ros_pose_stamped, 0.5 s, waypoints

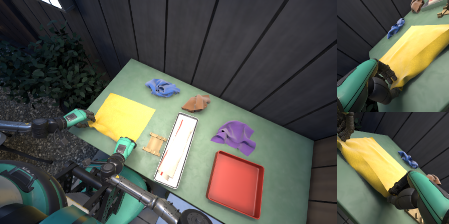R 319 -76 796, 19 5 -98, 95 25 20, 0, tips 16 41 125, 24 50 126, 4 48 126, -12 47 122, -27 49 109. L 337 163 787, 19 -6 -98, -95 25 -20, 18, tips 15 -31 124, 21 -64 125, 4 -63 125, -13 -60 121, -28 -63 110. Base. Camera 238 -305 1560, 41 15 -90, 45 -89 5
right_pose: {position: {x: 0.3187, y: -0.0764, z: 0.7961}, orientation: {x: 0.607, y: 0.788, z: 0.077, w: 0.062}}
right_gripper: {position: 0.0000}
right_thumb: {thumb_x: 0.0159, thumb_y: 0.0411, thumb_z: 0.1249}
right_index: {index_x: 0.0237, index_y: 0.0501, index_z: 0.1256}
right_middle: {middle_x: 0.0043, middle_y: 0.0476, middle_z: 0.1259}
right_ring: {ring_x: -0.0121, ring_y: 0.0473, ring_z: 0.1216}
right_little: {little_x: -0.0271, little_y: 0.0485, little_z: 0.1093}
left_pose: {position: {x: 0.3366, y: 0.1629, z: 0.7869}, orientation: {x: -0.606, y: 0.789, z: -0.080, w: 0.058}}
left_gripper: {position: 0.0175}
left_thumb: {thumb_x: 0.0147, thumb_y: -0.0308, thumb_z: 0.1239}
left_index: {index_x: 0.0213, index_y: -0.0636, index_z: 0.1252}
left_middle: {middle_x: 0.0038, middle_y: -0.0630, middle_z: 0.1253}
left_ring: {ring_x: -0.0126, ring_y: -0.0604, ring_z: 0.1211}
left_little: {little_x: -0.0282, little_y: -0.0628, little_z: 0.1096}
base: {forward: 0.0000, left: 0.0000, turn_left: 0.000}

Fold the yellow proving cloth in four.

right_pose: {position: {x: 0.3190, y: -0.0760, z: 0.7961}, orientation: {x: 0.608, y: 0.788, z: 0.075, w: 0.058}}
right_thumb: {thumb_x: 0.0178, thumb_y: 0.0649, thumb_z: 0.1146}
right_index: {index_x: 0.0197, index_y: 0.0363, index_z: 0.1200}
right_middle: {middle_x: 0.0048, middle_y: 0.0409, middle_z: 0.1223}
left_pose: {position: {x: 0.3320, y: 0.1646, z: 0.7856}, orientation: {x: -0.606, y: 0.789, z: -0.083, w: 0.061}}
left_gripper: {position: 0.0173}
left_thumb: {thumb_x: 0.0147, thumb_y: -0.0307, thumb_z: 0.1242}
left_index: {index_x: 0.0214, index_y: -0.0638, index_z: 0.1256}
left_middle: {middle_x: 0.0040, middle_y: -0.0637, middle_z: 0.1251}
left_ring: {ring_x: -0.0126, ring_y: -0.0632, ring_z: 0.1214}
left_little: {little_x: -0.0275, little_y: -0.0649, little_z: 0.1096}
base: {forward: 0.0001, left: -0.0001, turn_left: 0.000}
